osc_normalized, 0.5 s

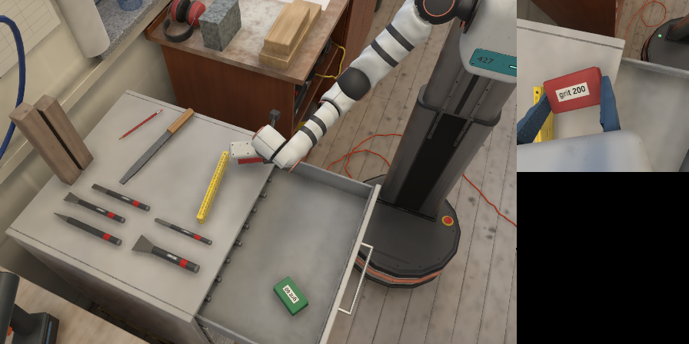R 331 -478 914, -45 -21 -87, -47 88 3, 89. Camera 982 -171 1893, -49 -26 -83, -42 91 -4

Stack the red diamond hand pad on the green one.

[0.310, 0.139, 0.054, 0.048, -0.029, 0.567, -0.65]
